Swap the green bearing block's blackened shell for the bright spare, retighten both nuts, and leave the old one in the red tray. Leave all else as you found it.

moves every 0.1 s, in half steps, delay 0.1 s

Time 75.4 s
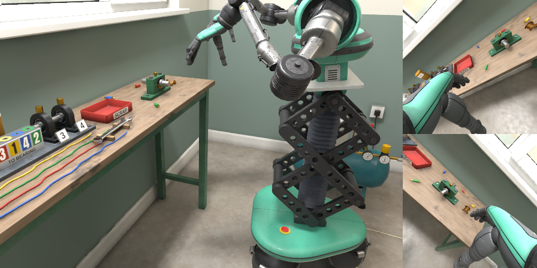C524 R518547626500600500402500522096t515488623i521606624m504606625r487607622l472604602e584526691 L502556536501600500598499479096t515512623i521394624m504394625r487393622l472396602e557551464

hold
Rm500498500
Ri498500500m500481499r500489501l500498501
Ri496500500m500456485r500458494l502476507
Ri495500500m502445462r502437467l506446496
Rm502460457r503450448l507440468
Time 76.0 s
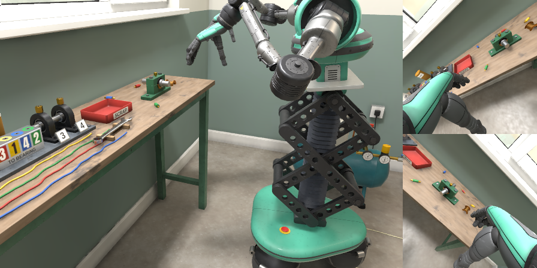C524 R518547627500600500402500522085t515488623i518605624m504571617r487576620l473588608e584526691 L502556536501600500598499479096t515512623i521394624m504394625r487393622l472396602e557551464

Ri498500500m502483470l505463455
Rr501497480l501490465
Rm500499494l500500486
Rm500500495r500501495l500501494
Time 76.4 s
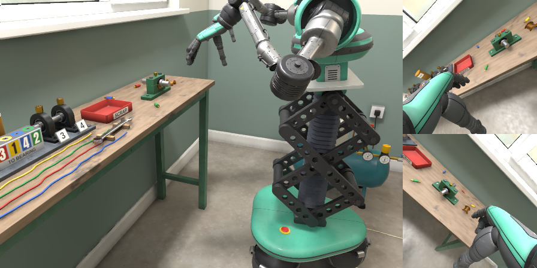C524 R518547627500600500402500522071t515488623i515605624m506543579r490539570l478538564e584525691 L502556536501600500598499479096t515512623i521394624m504394625r487393622l472396602e557551464

Lm500502500
Rr500500498 Li498500500m500519499r500511501l500502501
Rr500500499 Li496500500m500544485r500542494l502524507
Li495500500m501554462r502563467l506554496
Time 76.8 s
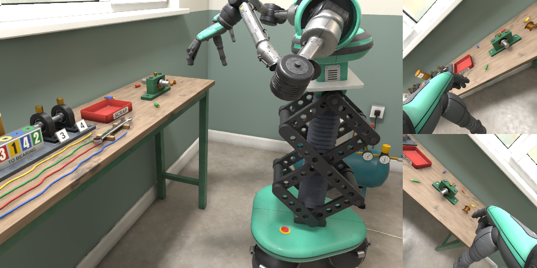C524 R518547626500600500402500522072t515488623i515606624m506543574r490540567l479539560e584525691 L502556536501600500598499479096t515512623i520394624m504407625r487401622l472398603e557551464

Lm502540457r503550448l507560468
Li498500500m502517470l505537455
Lm501504488l501510465
Lm500501494l500500486
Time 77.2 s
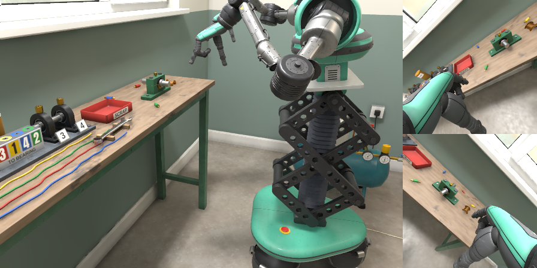C524 R518547626500600500402500522072t515488623i515606624m506543574r490540566l479539560e584526691 L502556536501600500598499479071t515512623i516395624m506456580r490461572l479462570e557551464

Li500501500m500500495r500499495l500499494
R497506494500500504500t500506501i500495501 L499502493t500494501i500506501
R493518484501500510500t500511501i500489501 L498506483t500489501i500511501
R484540468503500511500t500512501i500488501 L496512466499500502500t500488501i500514498
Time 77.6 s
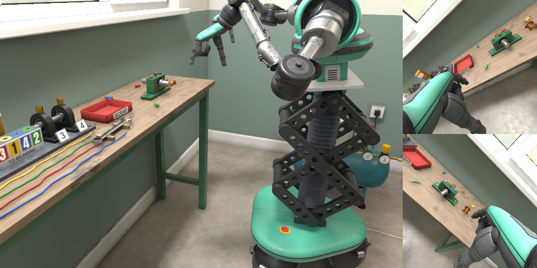C524 R518548626498600500402498522066t515491624i515602625m506543574r490540566l479539560e584526691 L502556535501600500598499479065t515509624i515399625m506456574r490460567l479461560e557551463

R470562451t500513500i500488500 L493520448t500489499i500514492
R462576442t500512500i500487500 L490524435t500489493i500514484
R461578439t500513500i500487500 L490526432t500487485i500507489
R467566449500498500500t500513500i500487500 L493522443t500490484i500503492
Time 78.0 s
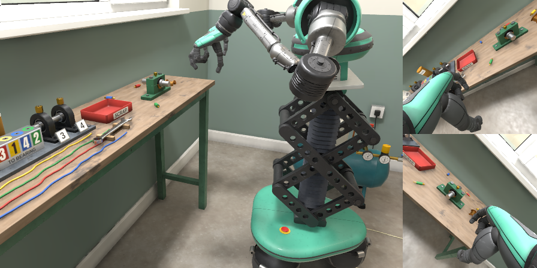C524 R511561616494600501403494521041t515508624i515584625m506543574r490540566l479539560e577531686 L501561524500600500598500479039t515492620i516420613m506456574r490460566l479461560e568549457

R477546464t500511500i500488500 L496516459t500494495i500503497
R487524482t500509500i500488500 L498508478t500494502i502510495m500500498r500500497l500500498
R497510494t500508500i500490500 L499502493t500500498i500499500m500500501r499500500l501500500
Rt500509500i500496500 Li499497500m500500501r500500501
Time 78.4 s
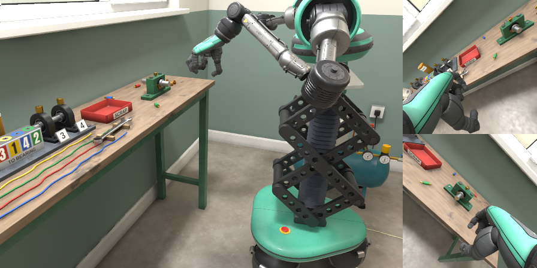C524 R507570609494600501402494521020t515521624i516569625m506543574r490540566l479539560e570536680 L500564516500600500598500479026t516482612i517427607m506456573r490460565l478461559e576553455

Rt500500499i500499500 Li499495501l500500501
Rt501508498i501489498m500500499r500500499l500500499
Rt500502500i500498500m500501500r500501500l501500500
Rt500508499i500493498r500500499l500500499
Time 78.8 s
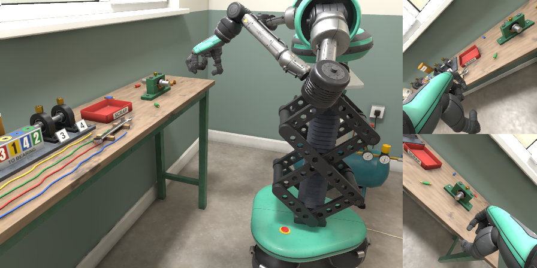C524 R507570609494600501402494521009t516528623i516561625m506543574r490540566l478539559e570536680 L500564516500600500598500479030t516485607i516422608m506456575r490460566l479461560e576553455

Rt499497501i499504501m500500501r500500501l501500500 B504502499
Rt499499501i499504501 B510505496
Rt500498501i499504501l500500501 B517508494
B523510492
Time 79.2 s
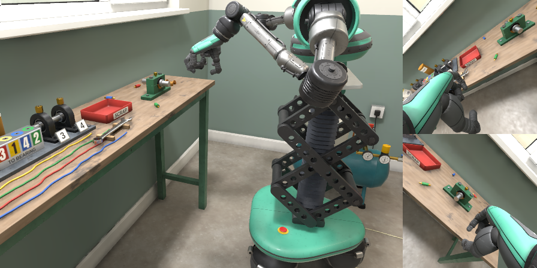C524 R505570609494600501403494521010t515528624i515564625m506544574r490540566l479539559e569536679 L497563516499600500598501478030t516485607i516422608m506456575r490460566l478461560e574553455

B528512490
B533514488
B536516487
B539518486
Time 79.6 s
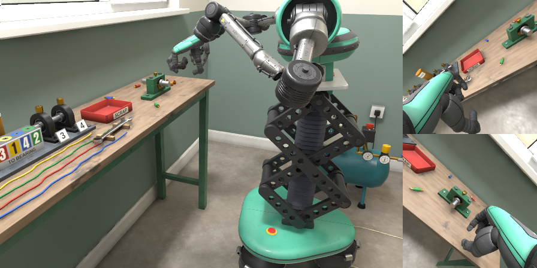C524 R492570610494600501403494524010t515528624i515564625m506543575r490540566l479539560e560537678 L482563517500600500597500475030t516485607i516422608m506456575r490460566l478461560e558553454

B541519485
B543519485
B543519485
B542518485
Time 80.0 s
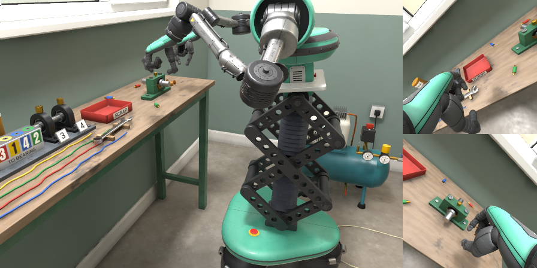C524 R475570611494600502404494529010t515528624i515564625m506543575r490540567l479539560e546536677 L460564519500600500596500471030t516485607i516422608m506456575r490460566l478461560e535553453

B540517485
B537516487
B533515488
B529513490
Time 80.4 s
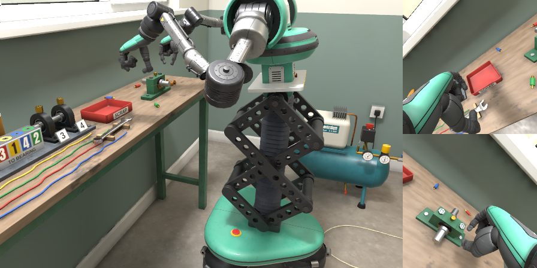C524 R459570614494600502406494532010t515529624i515564625m506543575r490540567l479539560e532536676 L441564523500600500595500467030t516485607i516422608m506456575r490460566l478461560e512553453

B523511492
B517508494
B511505496
hold
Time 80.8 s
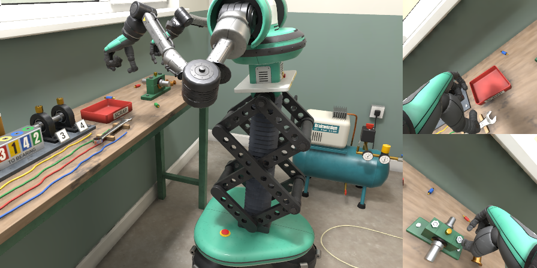C524 R450570615495600502406494535010t515529624i515564625m506543575r490540567l479539560e524536676 L429564524500600500594500465030t516485607i516422608m506456575r490460566l478461560e498553453

hold
hold
hold
hold
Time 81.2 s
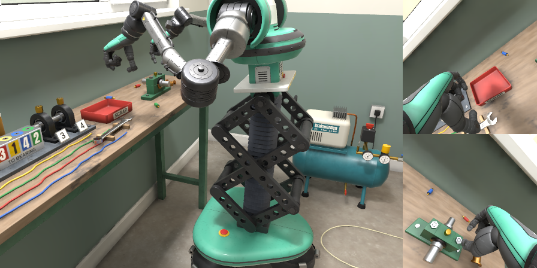C524 R450570615494600502406494535010t515529624i515564625m506543575r490540567l479539560e523536676 L430563525500600500594500465030t516485607i516422608m506456575r490460566l478461560e496553453

hold
R502514501t500496500i500505500
R503526502
R503534502500502500500
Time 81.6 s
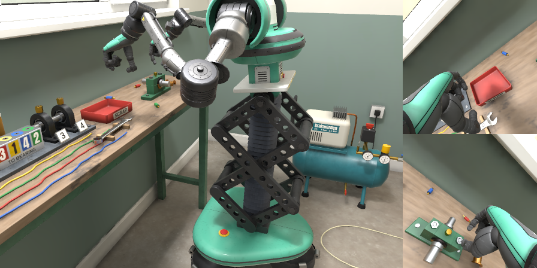C524 R450572615494600502406494535013t515527624i515566625m506543575r490540567l479539560e523537676 L429564524500600500594500465030t516485607i516422608m506456575r490460566l478461560e496553453

R502532501
R503520499
hold
hold
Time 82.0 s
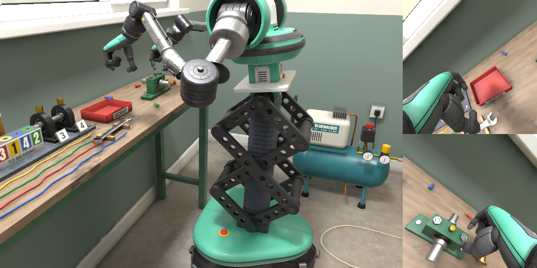C524 R450577616494600502407494536016t515525624i515569625m506543575r490540567l479539560e525539676 L429564524500600500594500465030t516485607i516422608m506456575r490460566l478461560e496553453

hold
hold
R503504483
R503508470
R503516474
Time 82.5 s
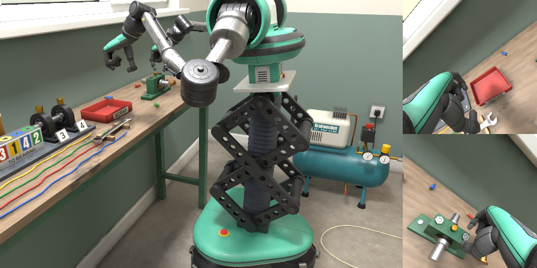C524 R451578613494600502407494536016t515525624i515569625m506543575r490540567l479539560e524539675 L429564525500600500594500465030t516485607i516422608m506456575r490460566l478461560e496553453

R500520491
R500518500
R502514501
hold
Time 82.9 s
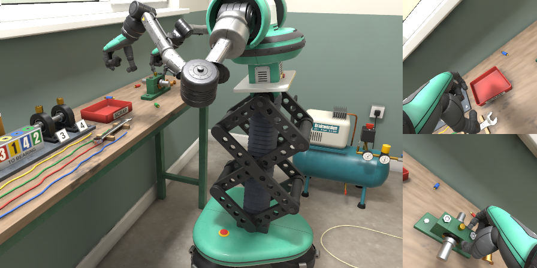C524 R451581611494600502407494536016t515525624i515569625m506543575r490540567l479539560e522541674 L429564524500600500594500465030t516485607i516422608m506456575r490460566l478461560e496553453

hold
R500484500
R502468505
R509472528
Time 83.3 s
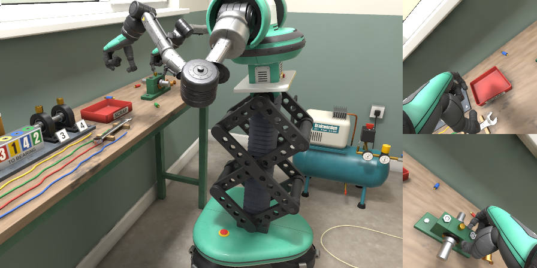C524 R451580611494600502407494536016t515525624i515569625m506543575r490540567l479539560e522541674 L429564524500600500594500465030t516485607i516422608m506456575r490460566l478461560e496553453

R518492549
R515514538
R508528514
R503524490
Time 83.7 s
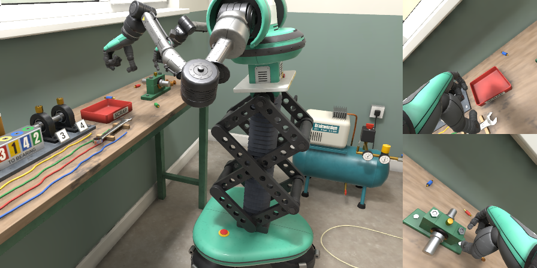C524 R454580619494600502407494536016t515525624i515569625m506543575r490540567l479539560e528539678 L430564525500600500594500465030t516485607i516422608m506456575r490460566l478461560e496553453

R500508479
R498500478
R496500482
R499500481
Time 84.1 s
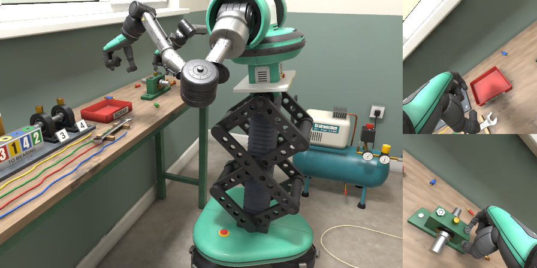C524 R453582616494600502407494536018t515525624i514573626m506543575r490540567l479539560e527541677 L429564525500600500594500465030t516485607i516422608m506456575r490460566l478461560e496553453

R504500481i501495500
R508498486i501494499
R512500491
R516500495i500493499
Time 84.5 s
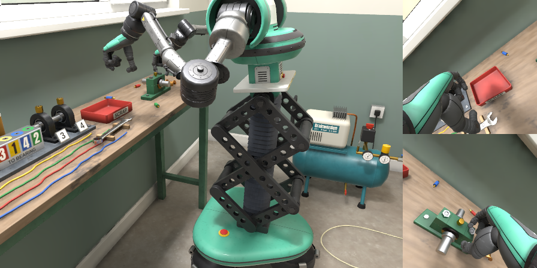C524 R454582612494600502407494535019t515524624i515573626m506543574r490540567l479539560e525541675 L429564524500600500594500465030t516485607i516422608m506456575r490460566l478461560e496553453

R521500500i500492499
R527500506i499491499
R530500512
R520500530i498496499
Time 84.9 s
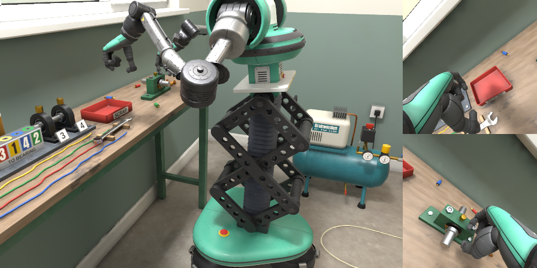C524 R458582611494600502406494535015t515524624i516566625m506543574r490540567l479539560e526541676 L429564524500600500594500465030t516485607i516422608m506456575r490460566l478461560e496553453

R504500539i499502500
R481500533i500504500
R467498518
R471498498i500503501
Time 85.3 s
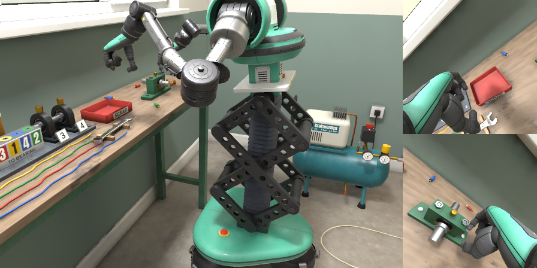C524 R457582618494600502407494536016t515525624i515567625m506543574r490540567l479539560e531540679 L430564525500600500594500465030t516485607i516422608m506456575r490460566l478461560e496553453

R483500481
R491500479i500501500
R494500478
R497500480i501497499
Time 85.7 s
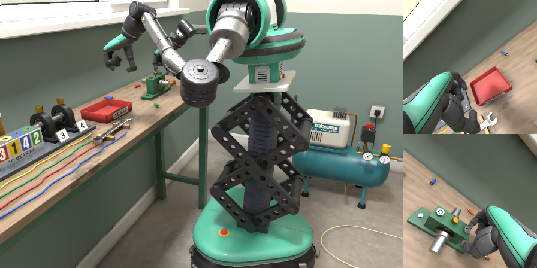C524 R454582616495600502407494536018t515525624i514572626m506543574r490540567l479539560e527540677 L429564525500600500594500465030t516485607i516422608m506456575r490460566l478461560e496553453

R504498481i501496499
R511498485i501495499
R516500488i500494499
R517500494i500492499
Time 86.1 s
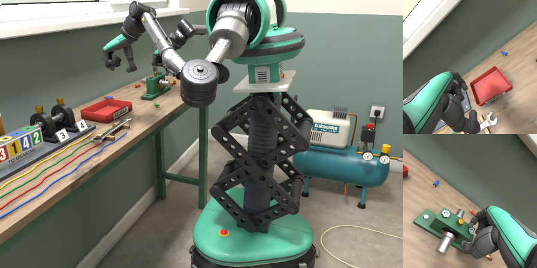C524 R454582612494600502407494535019t515524624i515574626m506543574r490540567l479539560e524541675 L429564524500600500594500465030t516485607i516422608m506456575r490460566l478461560e496553453

R521500500
R527500506i500491499
R530500512i499491499
R522500531
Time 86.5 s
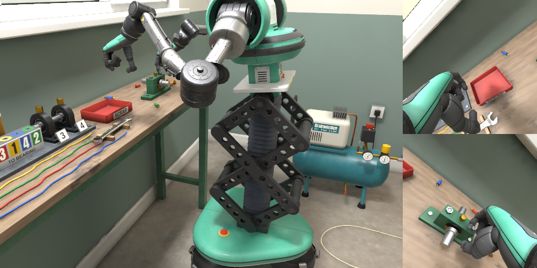C524 R459581612494600502407494535015t515524624i516565625m506543574r490540567l479539560e527541677 L429564524500600500594500465030t516485607i516422608m506456575r490460566l478461560e496553453

R506500538i499501500
R483500534i500504501
R467500518i500505501
R470498497
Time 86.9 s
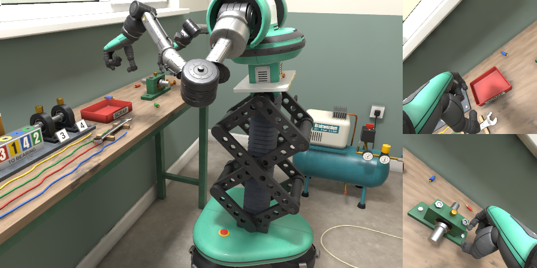C524 R457582619494600502407494536016t515525624i515567625m506543574r490540567l479539560e531540679 L430564525500600500594500465030t516485607i516422608m506456575r490460566l478461560e496553453

R484498480
R491500479
R494500478i500499499
R497500480i500497499
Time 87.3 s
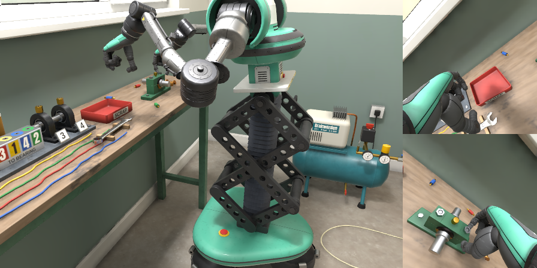C524 R453582616495600502407494536018t515525624i515572626m506543574r490540567l479539560e527540677 L429564525500600500594500465030t516485607i516422608m506456575r490460566l478461560e496553453

R504500481
R511500485i501494499
R515498490i501494499
R517498498i501494499
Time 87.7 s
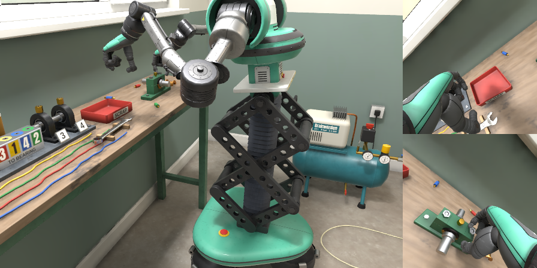C524 R454581612494600502407494535019t515524624i515573626m506543574r490540567l479539560e524541675 L429564524500600500594500465030t516485607i516422608m506456575r490460566l478461560e496553453

R520500502i500492499
R527500506
R531500510i499491499
R523500529
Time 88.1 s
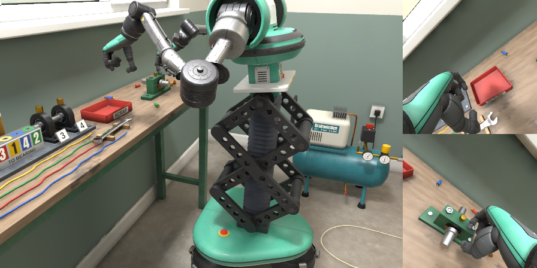C524 R458581611494600502406494534016t515524624i517567625m506543574r490540567l479539560e526541676 L429564524500600500594500465030t516485607i516422608m506456575r490460566l478461560e496553453

R505500540i499500500
R482500536i499504500
R466500520
R471498495
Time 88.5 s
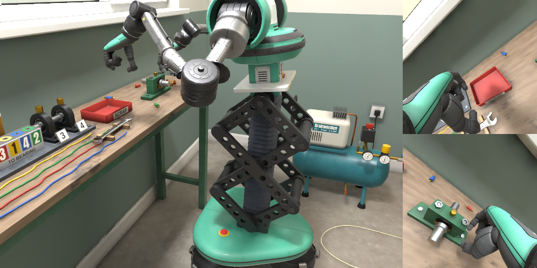C524 R457581619494600502407494536016t515525624i515567625m506543574r490540567l479539560e531540680 L430564525500600500594500465030t516485607i516422608m506456575r490460566l478461560e496553453

R484498480
R492500477i500501501
R494500478
R497500480
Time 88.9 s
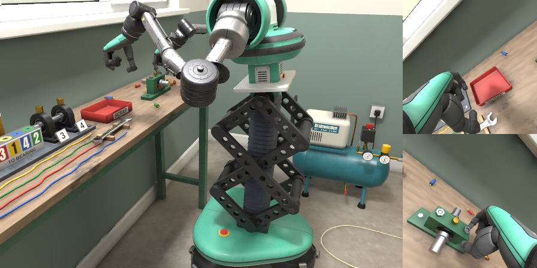C524 R454581615494600502407494536018t515525624i514572626m506543574r490540567l479539560e527540677 L429564525500600500594500465030t516485607i516422608m506456575r490460566l478461560e496553453

R503500483i501495499
R511500485
R515500490i501495499
R518500496i500494499
